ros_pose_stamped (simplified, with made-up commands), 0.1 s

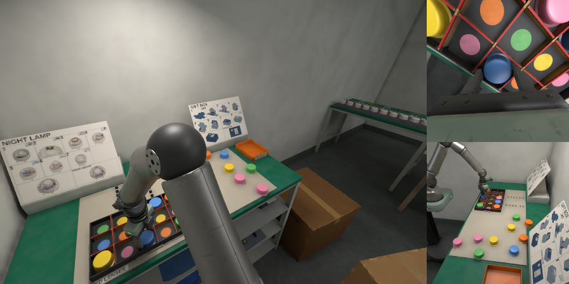R 475 127 53, 0 0 -100, 70 -71 0, 63. Base. Camera 10 103 708, 73 -45 -52, -52 -85 0
pose: {position: {x: 0.4746, y: 0.1268, z: 0.0530}, orientation: {x: -0.925, y: -0.380, z: 0.000, w: 0.001}}
gripper: {position: 0.0626}
base: {forward: 0.0000, left: 0.0000, turn_left: 0.000}

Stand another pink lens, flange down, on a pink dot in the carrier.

pose: {position: {x: 0.4755, y: 0.1216, z: 0.0709}, orientation: {x: -0.925, y: -0.380, z: 0.000, w: 0.001}}
